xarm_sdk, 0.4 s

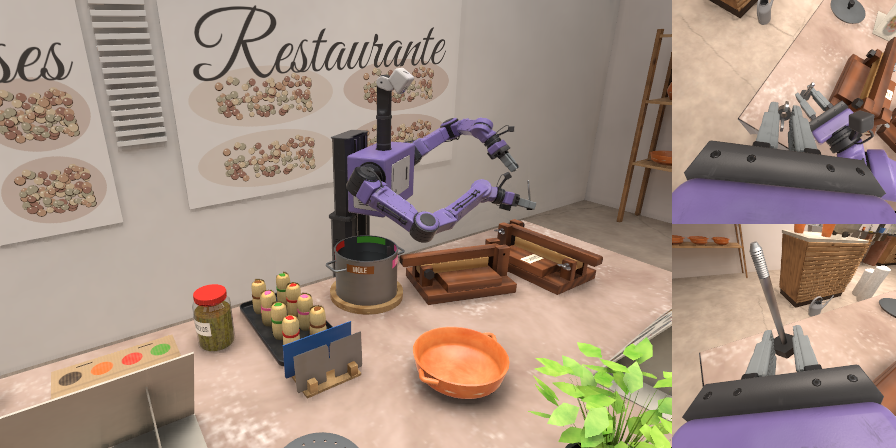R 633 133 140, 84 45 -30, 52 -81 27, 27. L 544 209 268, 70 -10 -71, -14 -99 0, 18. Base. Camera 813 -1722 752, -47 80 -37, 87 49 -3
right.set_servo_cartesian([632.7, 133.4, 140.3, 137.9, -66.1, 72.6])
right.set_gripper_position(242)
left.set_servo_cartesian([543.6, 209.3, 268.4, 179.6, -45.0, -7.8])
left.set_gripper_position(162)
base.move(0.0, 0.0, 0.0)

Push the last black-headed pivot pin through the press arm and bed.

right.set_servo_cartesian([695.2, 46.9, 202.9, 119.7, -47.7, 88.5])
right.set_gripper_position(1)
left.set_servo_cartesian([543.4, 209.1, 268.5, 179.7, -45.0, -7.8])
left.set_gripper_position(0)
